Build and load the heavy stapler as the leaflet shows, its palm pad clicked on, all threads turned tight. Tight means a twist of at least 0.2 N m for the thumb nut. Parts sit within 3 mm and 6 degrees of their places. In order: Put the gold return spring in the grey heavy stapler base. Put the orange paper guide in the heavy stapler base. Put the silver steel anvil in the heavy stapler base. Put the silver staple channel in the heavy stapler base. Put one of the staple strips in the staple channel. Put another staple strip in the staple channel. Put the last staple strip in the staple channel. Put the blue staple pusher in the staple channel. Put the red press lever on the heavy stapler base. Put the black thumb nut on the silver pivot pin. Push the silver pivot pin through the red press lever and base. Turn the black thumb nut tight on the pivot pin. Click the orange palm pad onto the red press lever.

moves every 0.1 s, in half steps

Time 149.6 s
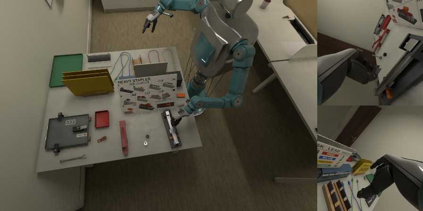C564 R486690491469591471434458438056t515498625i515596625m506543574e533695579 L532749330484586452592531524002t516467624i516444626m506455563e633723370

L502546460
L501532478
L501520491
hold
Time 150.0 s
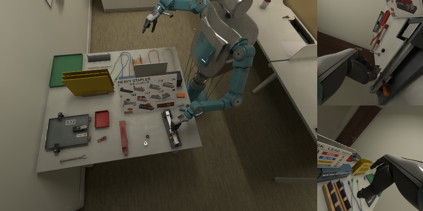C564 R486690491469591471434458438056t515498625i515596625m506543574e533695579 L533755326484586452592531524002t516467624i516444626m506455563e633724370

hold
hold
L500502500
L502506499
L502508499
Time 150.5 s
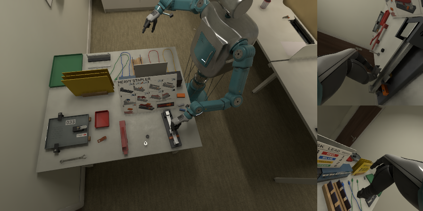C564 R486690491469591471434458438056t515498625i515596625m506543574e533695579 L533756326484586452592531524002t516467624i516444626m506455563e634724371

L502510499
L500510500
L500510500
L500512500
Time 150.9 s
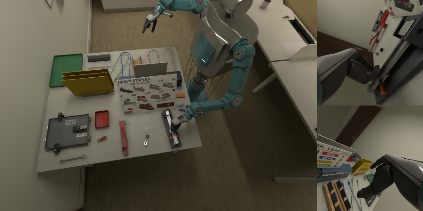C564 R486690491469591471434458438056t515498625i515596625m506543574e533695579 L533758326484586452592531524002t516467624i516444626m506455563e634724371

L500512500
L501510502
L504508500
L504504500501500497500
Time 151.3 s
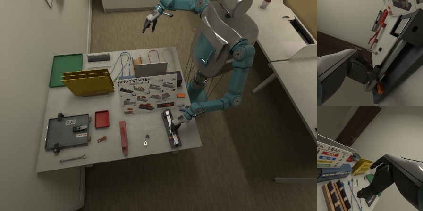C564 R486690491469591471434458438056t515498625i515596625m506543574e533695579 L533760326484586452592531524002t516467624i516444626m506455563e634725372

L502502499503500488500
L497502499506500478500
L493502499509498470500
L492502497510498467500
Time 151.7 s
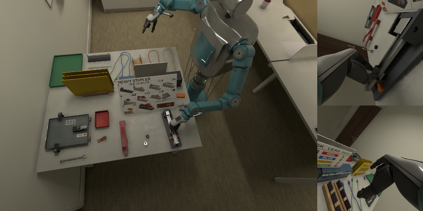C564 R486690491469591471434458438056t515498625i515596625m506543574e533695579 L533760326499590456596513526002t516466624i516444626m506455563e628722369

L490504498509500470500
L494504496506500478500
L498502494
L501500493
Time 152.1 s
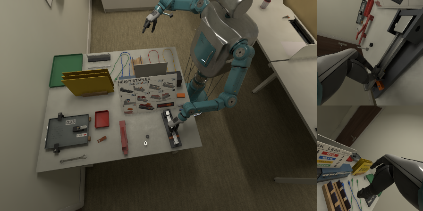C564 R486690491469591471434458438056t515498625i515596625m506543574e533695579 L532761325511591459597500526002t516466624i516444626m506455563e620719367

L502500490
L503500488
L503500488
L503500488
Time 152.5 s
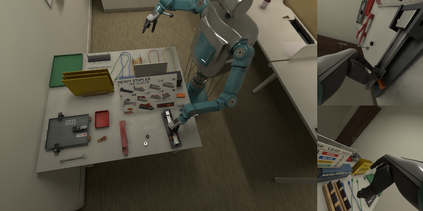C564 R486690491469591471434458438056t515498625i515596625m506543574e533695579 L533761323511591459597500526002t516466624i516444626m506455563e621718367

L502500488
L502500488
L502500490
L504500489
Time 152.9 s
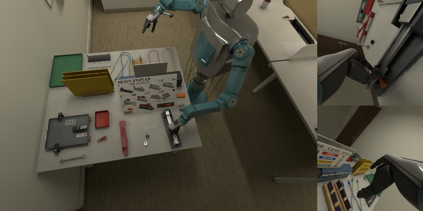C564 R486690491469591471434458438056t515498625i515596625m506543574e533695579 L533761320511591459597500526002t516466624i516444626m506455563e620718366

L504500489
L502500488
L502500488
L502500490
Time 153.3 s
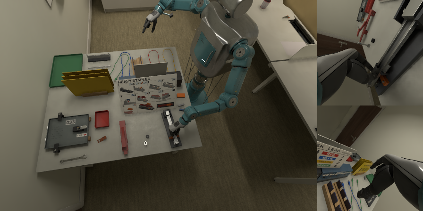C564 R486690491469591471434458438056t515498625i515596625m506543574e533695579 L534761318511591459597500526002t516466624i516444626m506455563e620717366

L504500489
L504500489
L502500490
L502500490
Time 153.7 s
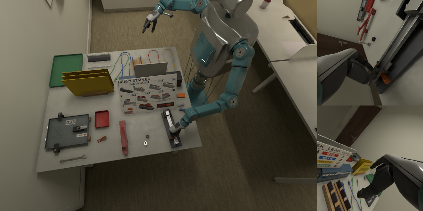C564 R486690491469591471434458438056t515498625i515596625m506543574e533695579 L535761316511591459597500526002t516466624i516444626m506455563e620716365

L503498488
L503498488
L502500488
L502500490
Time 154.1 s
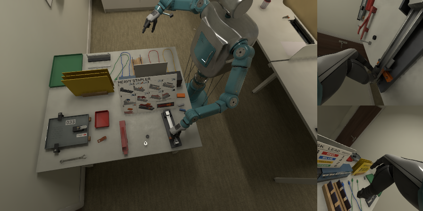C564 R486690491469591471434458438056t515498625i515596625m506543574e533695579 L535761313511591459596500526002t516466624i516444626m506455563e620716364

L501502493
L502502495
hold
hold
Lt501495499i501507498
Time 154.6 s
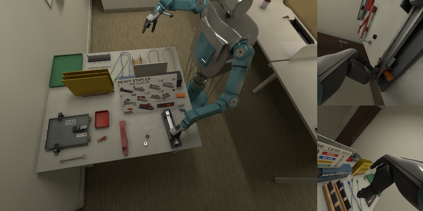C564 R486690491469591471434458438056t515498625i515596625m506543574e533695579 L535761312511591459597500526002t516466624i516444626m506455563e620715364

Lt500501500i500501500
Li500499500
Lt500501500i500498500
Lt500501500i500497500
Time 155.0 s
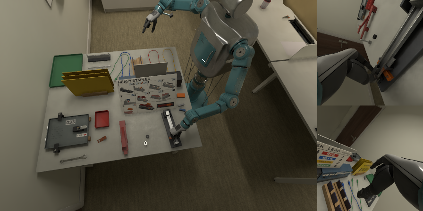C564 R486690491469591471434458438056t515498625i515596625m506543574e533695579 L536761312511591459596500526005t516469624i516442626m506455563e620715364

Lt500502500i499497500
Lt500505500i499491499m500501504
Lt500504500i499492499
Lt500501500i499496499m500501508
